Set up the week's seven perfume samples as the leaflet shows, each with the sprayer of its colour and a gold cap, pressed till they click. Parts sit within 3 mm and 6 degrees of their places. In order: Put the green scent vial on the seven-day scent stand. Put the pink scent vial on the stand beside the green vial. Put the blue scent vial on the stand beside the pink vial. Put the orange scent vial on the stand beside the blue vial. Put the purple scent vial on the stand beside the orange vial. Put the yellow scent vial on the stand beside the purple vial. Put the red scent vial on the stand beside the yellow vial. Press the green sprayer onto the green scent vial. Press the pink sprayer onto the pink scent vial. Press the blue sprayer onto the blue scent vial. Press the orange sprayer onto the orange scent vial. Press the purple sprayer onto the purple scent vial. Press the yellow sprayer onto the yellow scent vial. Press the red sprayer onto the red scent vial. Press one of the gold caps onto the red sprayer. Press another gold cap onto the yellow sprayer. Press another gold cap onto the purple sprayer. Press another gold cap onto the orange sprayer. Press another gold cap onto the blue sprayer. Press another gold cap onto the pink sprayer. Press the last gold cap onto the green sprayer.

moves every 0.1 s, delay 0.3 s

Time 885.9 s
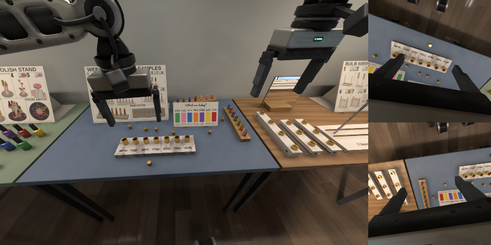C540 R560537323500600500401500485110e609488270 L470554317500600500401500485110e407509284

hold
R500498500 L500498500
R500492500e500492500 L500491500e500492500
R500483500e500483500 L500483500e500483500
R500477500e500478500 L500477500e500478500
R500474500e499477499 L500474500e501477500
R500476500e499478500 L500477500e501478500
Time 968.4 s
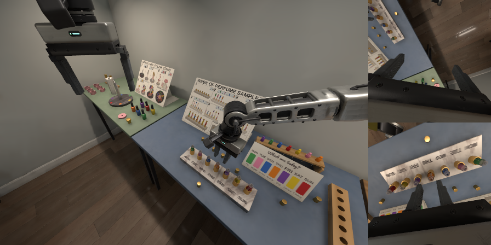C540 R539607323500600500433500574031e603529300 L455535323500600500401500485110e404500277

B521499430
B520499435
B518499442
B515499451
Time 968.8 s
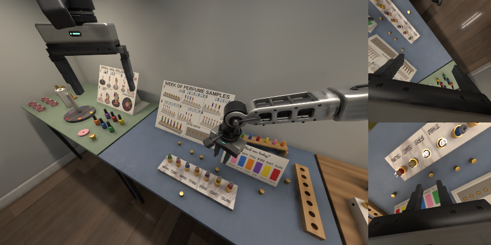C540 R538607323500600500433500574031e603528300 L455535323500600500401500485110e404500276

B512500460
B509500470
R499500500 L499500499 B506500481
R499500500 B503500492
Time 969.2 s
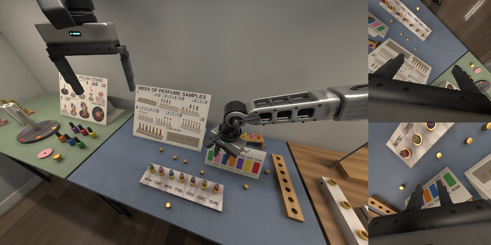C540 R538607323500600500433500574031e603528300 L455535323500600500401500485110e403500276

L499500499
R499499500
hold
hold
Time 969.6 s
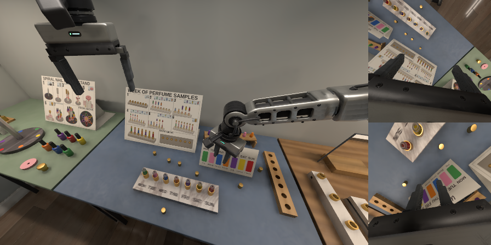C540 R538607323500600500433500574031e603529300 L455535323500600500401500485110e403500276

R501492504 L500491500e503492497
R502485511 L500482500e506484494
R504486523 L500477499e508484495
R506491535 L500478500e508486495
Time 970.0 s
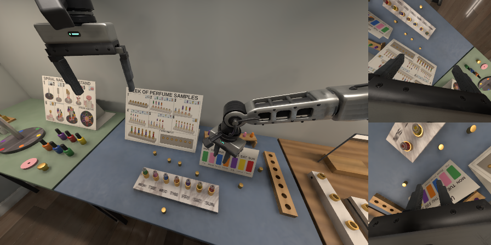C540 R538606323500600500433500574031e603528300 L455533323500600500401500485110e404498276

R508495543500499500500 L500487501e506490497
R509497547 L500496500
R508502548
R508508548
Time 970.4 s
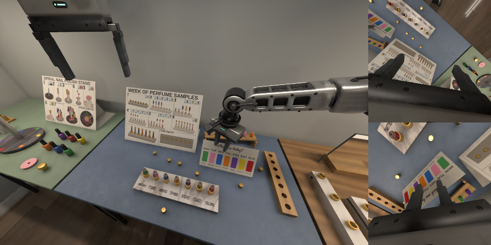C540 R541601338500600500432500574031e600526302 L455525323500600500401500485110e407492274

R507514545500501500500
R506519541500502500500
R505520535501502500500
R504518528
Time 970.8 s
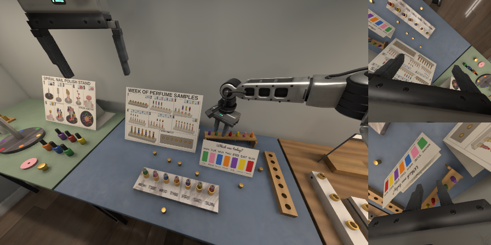C540 R545604358500600499433501574031e592530307 L455525323500600500401500485110e407492274

R503515519
R502513511
R501508505
R500503502501501500500
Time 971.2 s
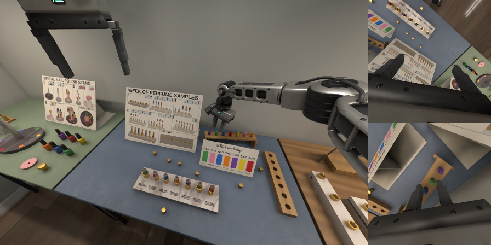C540 R547612371500600499434500575031e582536312 L455525323500600500401500485110e407492274

hold
hold
R501510500
R501519499
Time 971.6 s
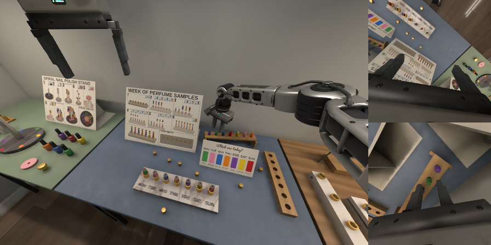C540 R547614372500600500434500576031e581538312 L455525323500600500401500485110e407492274

R501519499
R501514500
R500510500
R500506500
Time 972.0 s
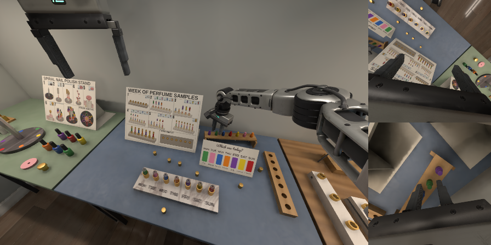C540 R547620372500600500435500576031e580541312 L455525323500600500401500485110e407492274

hold
R500501500
hold
hold
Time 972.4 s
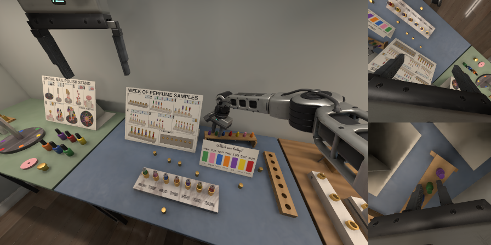C540 R547623372500600500435500576031e579543312 L455525323500600500401500485110e407492274

R500500500500500500468
hold
hold
hold
R500498500
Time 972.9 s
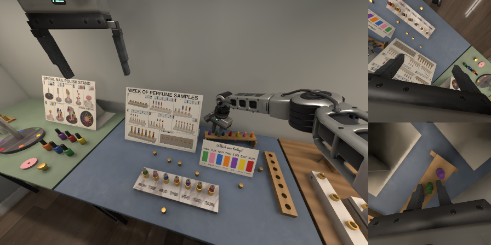C540 R547623372500600500435500576015e579543312 L455525323500600500401500485110e407492274

R500489500
R500480500
R500473500
R500468500
R499466498e506478500
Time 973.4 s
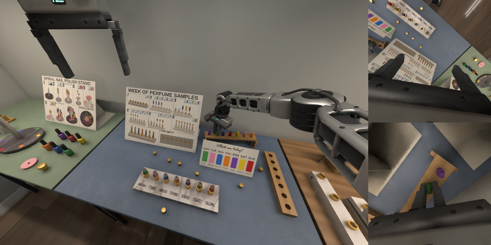C540 R547620372500600500434500576015e581540312 L455525323500600500401500485110e407492274

R496465495e506477498
R488466486e508481497
R477470478e506483497
R467479475
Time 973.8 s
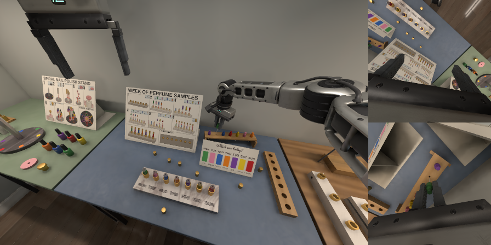C540 R547606371500600500434500576015e584531311 L455525323500600500401500485110e407492274

R459488476499501500500
R455494477
R454497477
R455499476
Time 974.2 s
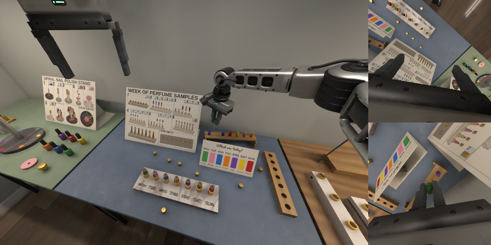C540 R535595362500600500435500576015e583526311 L455525323500600500401500485110e407492274

R456501474
R457503473
R457504473500499500500e471497505
R457505472
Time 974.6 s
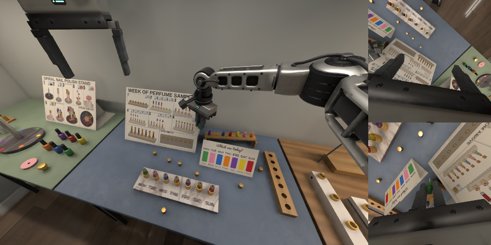C540 R515594352500600500435500576015e574525314 L455525323500600500401500485110e407492274

R457505472
R458505473
R458505473
R457505473
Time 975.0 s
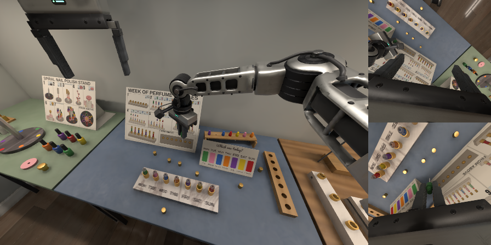C540 R496595340501600500435500576015e560524316 L455525323500600500401500485110e407492274

R457505473
R460505474
R464505476
R472506481
